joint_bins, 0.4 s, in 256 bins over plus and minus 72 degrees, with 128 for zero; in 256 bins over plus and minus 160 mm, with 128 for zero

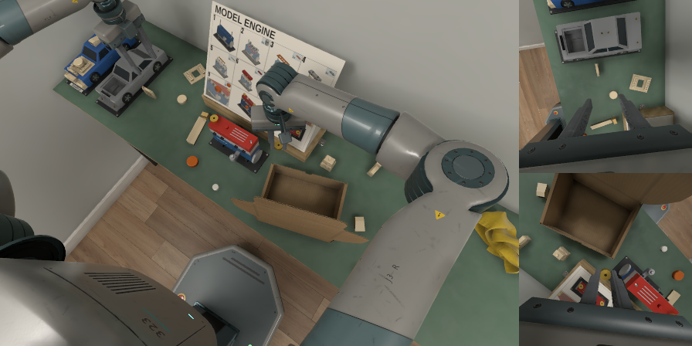R joints 90 15 -100 97 -92 80 -128, 574 8 997, 0 0 -100, -50 87 0, 23. L joints 86 65 -87 88 -92 89 -71, 607 516 1042, 0 0 -100, 100 -8 0, 64. Torso joints 809. Base. Camera 270 -159 1698, 27 23 -94, 50 -86 -7

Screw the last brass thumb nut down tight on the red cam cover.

129 115 128 122 129 128 107 0 128 128 128 128 128 128 128 128 129 128 128 128
